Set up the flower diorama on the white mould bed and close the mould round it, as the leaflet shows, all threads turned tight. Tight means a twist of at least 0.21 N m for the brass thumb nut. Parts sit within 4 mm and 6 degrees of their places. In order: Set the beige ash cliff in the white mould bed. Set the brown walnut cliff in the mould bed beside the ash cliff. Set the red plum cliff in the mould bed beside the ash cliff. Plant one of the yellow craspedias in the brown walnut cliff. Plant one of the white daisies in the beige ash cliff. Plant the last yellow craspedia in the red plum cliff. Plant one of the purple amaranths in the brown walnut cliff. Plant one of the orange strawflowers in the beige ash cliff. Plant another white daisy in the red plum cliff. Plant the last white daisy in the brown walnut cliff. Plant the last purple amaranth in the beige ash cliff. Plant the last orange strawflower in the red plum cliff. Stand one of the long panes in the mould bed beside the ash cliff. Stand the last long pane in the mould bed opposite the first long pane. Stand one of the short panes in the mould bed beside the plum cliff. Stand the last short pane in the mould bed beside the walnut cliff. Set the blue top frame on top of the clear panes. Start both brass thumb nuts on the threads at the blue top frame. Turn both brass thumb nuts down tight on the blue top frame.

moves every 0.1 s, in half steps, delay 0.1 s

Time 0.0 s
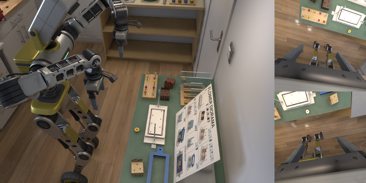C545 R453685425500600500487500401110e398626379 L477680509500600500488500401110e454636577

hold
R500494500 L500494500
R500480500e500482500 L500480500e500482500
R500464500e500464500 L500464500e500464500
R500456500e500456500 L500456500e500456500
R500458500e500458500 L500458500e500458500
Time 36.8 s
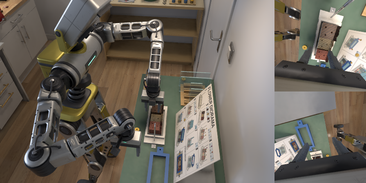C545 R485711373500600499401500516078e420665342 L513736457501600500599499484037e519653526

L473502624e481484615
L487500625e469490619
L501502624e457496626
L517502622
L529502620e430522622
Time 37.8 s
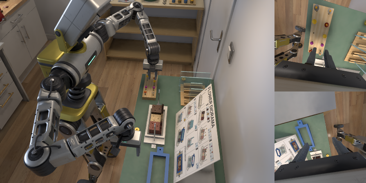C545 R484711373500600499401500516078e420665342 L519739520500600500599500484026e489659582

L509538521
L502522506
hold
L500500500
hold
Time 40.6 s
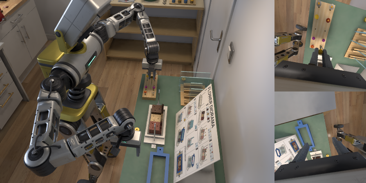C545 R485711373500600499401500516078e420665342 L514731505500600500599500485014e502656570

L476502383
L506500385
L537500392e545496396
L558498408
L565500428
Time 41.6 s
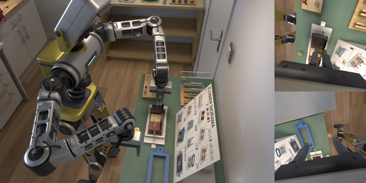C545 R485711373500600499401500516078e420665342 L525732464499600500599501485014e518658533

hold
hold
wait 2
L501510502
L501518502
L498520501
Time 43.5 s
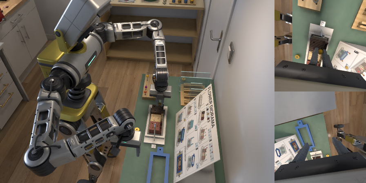C545 R485711373500600499401500516078e420665342 L525740465500600500599500485021e518662533

hold
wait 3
L500480500500500500511
L501456502
L499430508
L496416521500502500500
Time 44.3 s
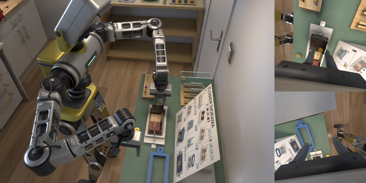C545 R485711373500600499401500516078e420665342 L525734465500600500599500485032e518658535

L491420550500504500500e484454556
L487438580500506500500e472460584
L484466599500506500500
L483492608501506502500
L482522606
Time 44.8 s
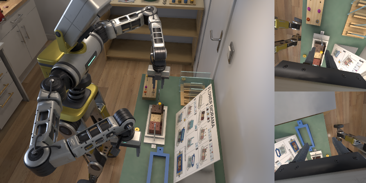C545 R484711373500600499401500516078e420665342 L522718484501600499598499481032e509651557

L483548595501504502500
L488576568500506500500
L494596538502504499500
L497600515e506532498
L499588506500502500500e512524483
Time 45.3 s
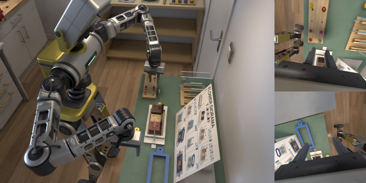C545 R485711373500600499401500516078e420665342 L519736502500600500597500477032e503660569

L500564500500502500500e510522487
L500540500e507518489
L500518500
hold
L500500500
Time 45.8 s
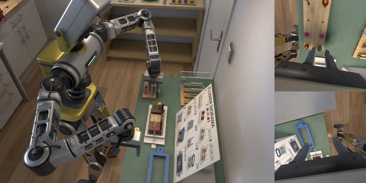C545 R485711373500600499401500516078e420665342 L519749503500600500597500476032e504664567

hold
hold
L500512500
L499526498
L499530498
L500524500
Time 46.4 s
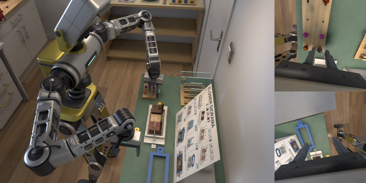C545 R485711373500600499401500516078e420665342 L518753502500600500597500476032e505666565

L500514500
hold
hold
L500500500500500500486
hold
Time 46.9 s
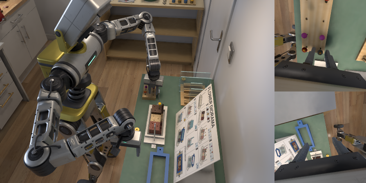C545 R485711373500600499401500516078e420665342 L518755502500600500597500476024e505667565

hold
L500500500500500500497
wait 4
L500478500
L500456500
L499434496
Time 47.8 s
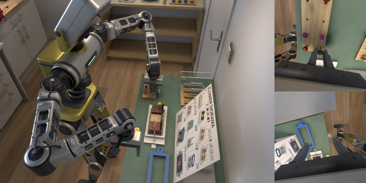C545 R485711373500600499401500516078e420665342 L518750502500600500597500476020e505665566

L494422489
L480420468
L464428445e524468463
L458456418e543478432
L465486401e552492405
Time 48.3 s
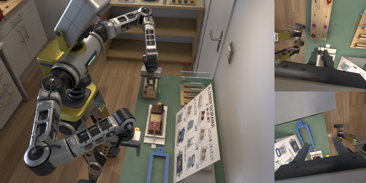C545 R484711373500600499401500516078e420664342 L512732491501600500597499476020e509657560

L488500392e550500389
L517500390e540500389
L537502392
L549506397
L550514409
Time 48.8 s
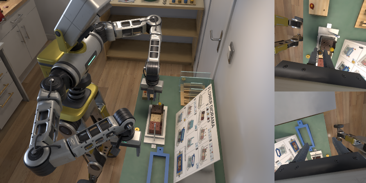C545 R485711373500600499401500516078e420664342 L517732461500600501597500476020e519658531

L543524425
L528530455
L514530482
L505520496
L503508500
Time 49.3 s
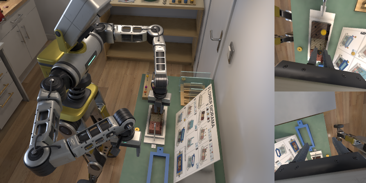C545 R485711373500600499401500516078e420665342 L523739450500600500597500476020e519663519

L501502502
hold
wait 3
L500508500
L498518501
L498520501
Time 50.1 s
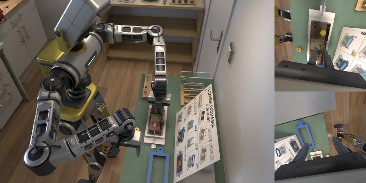C545 R485711373500600499401500516078e420665342 L523740450500600500597500476020e519664519

L500516500
L500514500
L500516500
L500518500
L500518500
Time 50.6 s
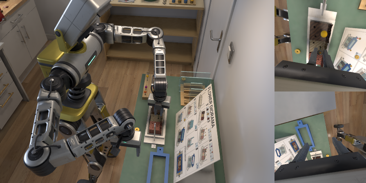C545 R485711373500600499401500516078e420665342 L523745451500600500597500476020e519667519

L500512500
hold
hold
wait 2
L500502500500500500507
hold
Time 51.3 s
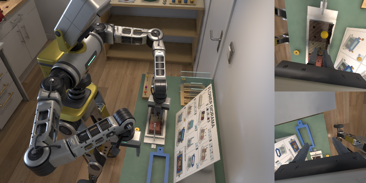C545 R485711373500600499401500516078e420665342 L523747451500600500597500476026e519668518

hold
hold
hold
hold
L500478500
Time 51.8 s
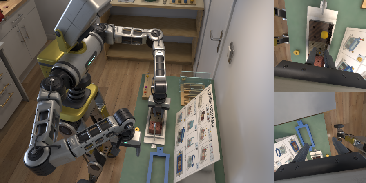C545 R485711373500600499401500516078e420665342 L523747451500600500597500476027e519668518

L498454504
L489440522
L476442544
L462460574
L451482595
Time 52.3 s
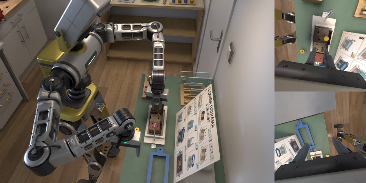C545 R485711373500600499401500516078e420665342 L518734460500600500597499476027e519660530

L451496605e481484602
Re500506500 L456500609
L466502611501500502500
L477502615
L491500617e433496612
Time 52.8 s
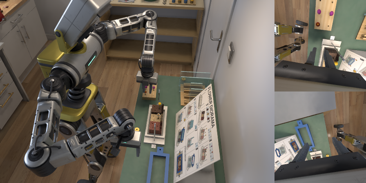C545 R485711373500600499401500516078e420665342 L507733490500600500597500476027e509659559

L502500618e417496611
L508502619
L509502618
L511506617
L511516614
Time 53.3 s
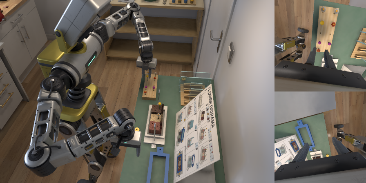C545 R485711373500600499401500516078e420665342 L509734522500600499597500476027e482661587

L508536593
L506554569
L504552538
L503538513
L501520502
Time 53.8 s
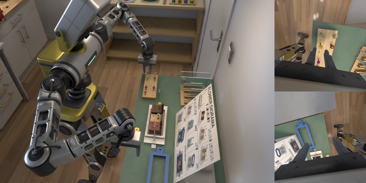C545 R485711373500600499401500516078e420665342 L510745537500600500597500476027e471663592

hold
L500500500
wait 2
L500514500
L500528500
L500534500
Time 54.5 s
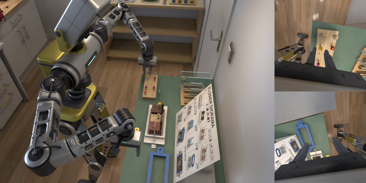C545 R484711373500600499401500516078e420665342 L510748538500600500597500476027e473664591

L500530500
L500518500
hold
hold
L500498500500500500485
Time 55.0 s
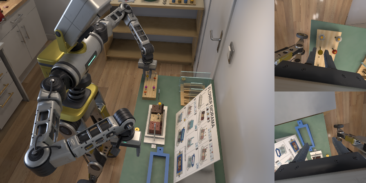C545 R485711373500600499401500516078e420665342 L510753538500600500597500476027e475664590

hold
L500500500
hold
hold
hold
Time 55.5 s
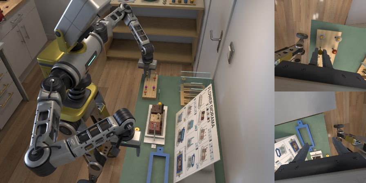C545 R485711373500600499401500516078e420665342 L510753538500600500597500476014e475664590

L500478500
L500456500
L499438496
L497432487
L490438455
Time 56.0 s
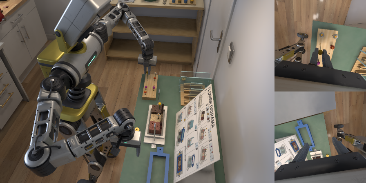C545 R485711373500600499401500516078e420665342 L510741536500600500597500476014e470663592

L481450418
L475472395
L473490386
L472498382e617490415
L474500380e611490399
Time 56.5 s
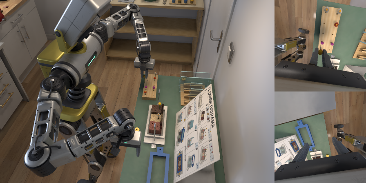C545 R485711373500600499401500516078e420665342 L504733509500600501597500476014e494661578

L480500381e600496385
L490500381e584500377
L504500379e567500373
L520500380
L535498383
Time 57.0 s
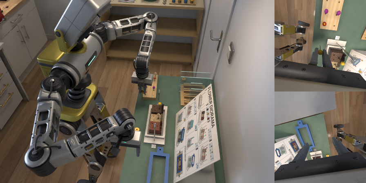C545 R485711373500600499401500516078e420665342 L503734476500600501597500476014e516661544

L544500388
L551500391
L554500391
L550500399
L544502411
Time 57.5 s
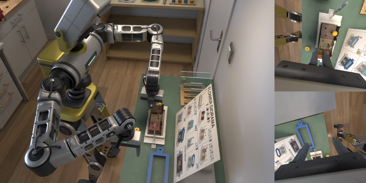C545 R485711373500600499401500516078e420665342 L515733446499600501597501476014e519663516

L533504435
L523506461
L513506484
hold
hold
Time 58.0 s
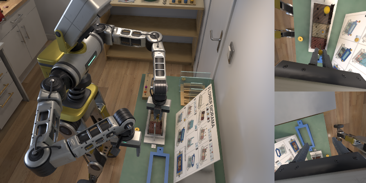C545 R485711373500600499401500516078e420665342 L520735436500600500597501476014e517665507

hold
hold
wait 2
L501508502
L501516502
L500520500
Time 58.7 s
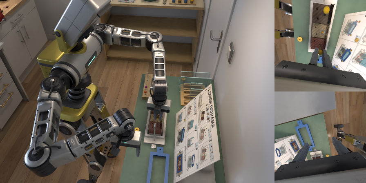C545 R485711373500600499401500516078e420665342 L521736437500600500597500476014e517666507

L500518500
L500516500
L500516500
L500518500
L500518500
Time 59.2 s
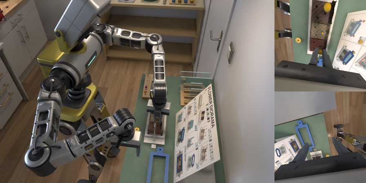C545 R485711373500600499401500516078e420665342 L521741437500600500597500476014e517669506

L500512500
hold
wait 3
L500500500500500500507
hold
hold
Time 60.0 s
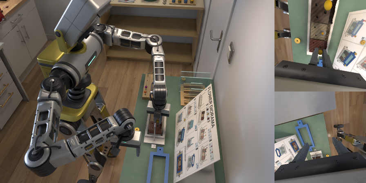C545 R485711373500600499401500516078e420665342 L521742437500600500597500476021e517669506

hold
L500500500
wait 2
L500478500500500500504
L500450503
L500422516
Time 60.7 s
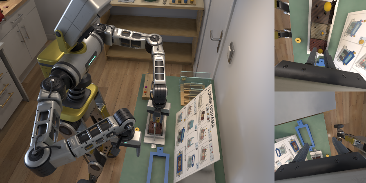C545 R485711373500600499401500516078e420665342 L521737437500600500597500476025e517667507

L500408533500498500500
L501420566e508448568
L499446598500496500500
L499474618
L499492624501496502500
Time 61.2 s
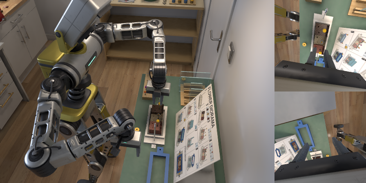C545 R485711373500600499401500516078e420666342 L521720457501600499598499478025e519656529

L500502625501496502500
L500504625
L498502626501498502500
L498502626501496502500e441500613
L500510625e431502609
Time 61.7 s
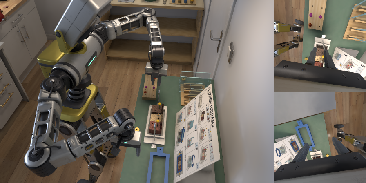C545 R485711373500600499401500516078e420665342 L520720491500600499598500482025e507656562

L499526618502496499500
L497558597
L499588570501498502500
L500602538501498502500
L501598514
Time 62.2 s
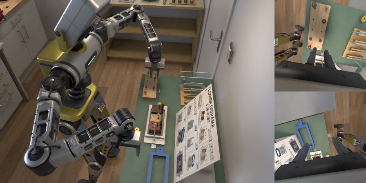C545 R484711373500600499401500516078e420665342 L520737513500600499599500484025e494663578

L500574503
L500548500
L500522500
L500506500
hold
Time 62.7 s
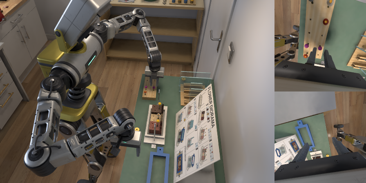C545 R485711373500600499401500516078e420665342 L520749514500600500599500484025e496667576

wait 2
L500514500500498500500
L499528498
L497532500e510504490
L500526500
L501514502500500500500
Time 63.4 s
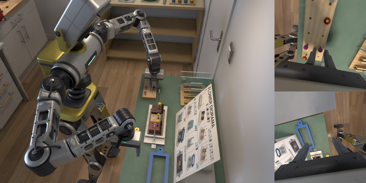C545 R485711373500600499401500516078e420665342 L520754514500600500599500485025e497668574

hold
hold
L500500500500500500487
hold
hold
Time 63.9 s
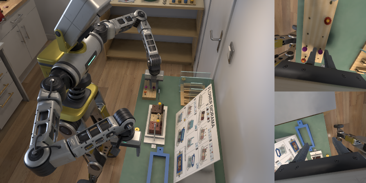C545 R485711373500600499401500516078e420665342 L520756514500600500599500485014e497668574

L500500500500500500497
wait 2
L500480500
L499458498
L499434496500496500500
L498422488500490500500
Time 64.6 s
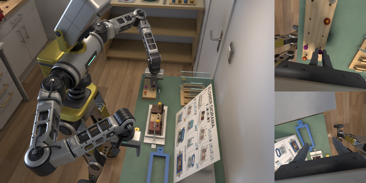C545 R485711373500600499401500516078e420665342 L520749514500600500599500485013e496666576

L493418462500484500500
L486426434501478502500
L481452408501474502500e559484436
L480478394500472500500e568490413
L485494387500472500500e566498399
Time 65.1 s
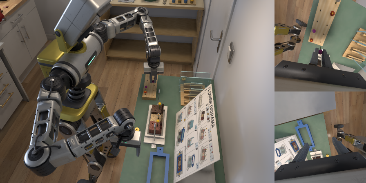C545 R485711373500600499401500516078e420665342 L516732497500600500600500504013e506661564

L495500387500474500500
L509504399500476500500
L521508414500478500500
L519518447497486500500
L511522476497494500500
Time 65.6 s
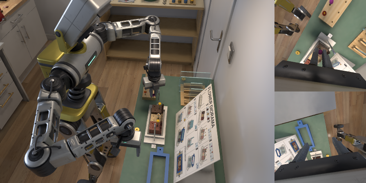C545 R485711373500600499401500516078e420665342 L518733470500600501596500527013e517664540

L505516493
hold
hold
hold
hold
hold
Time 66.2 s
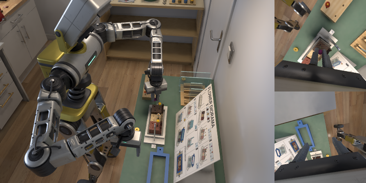C545 R485711373500600499401500516078e420665342 L519735469500600500596500528013e517665539

hold
L500510503
L498518504
L497518502
L498516501
L500516500
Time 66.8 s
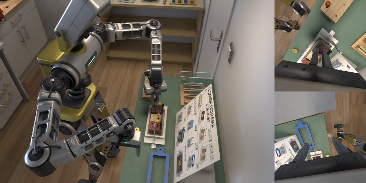C545 R485711373500600499401500516078e420665342 L518739469500600500596500528013e517667539

L500516500
L500518500
L500518500
L500512500
hold
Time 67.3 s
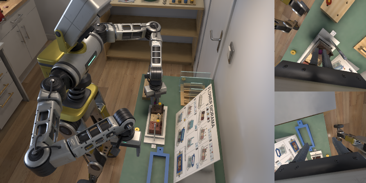C545 R485711373500600499401500516078e420665342 L518743469500600500596500528013e517669539

hold
hold
hold
L500502500500500500506
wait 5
L500478500
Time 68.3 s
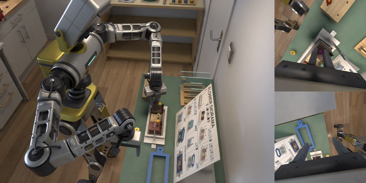C545 R485711373500600499401500516078e420665342 L518743469500600500596500528019e517669539

L500454500
L498434507502498499500
L493428521e496458524
L481444556500496500500e483466559
L468470589500494500500e465482591
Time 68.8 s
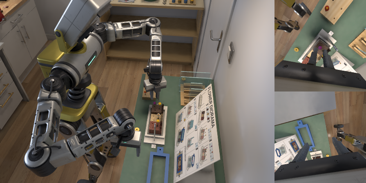C545 R485711373500600499401500516078e420665342 L517729473501600500596499529019e515660546

L462492607500494500500e452494604
L462510607501494502500e442504607
L466538596501494502500e443516589
L471568579501494502511e449526564
L483584549
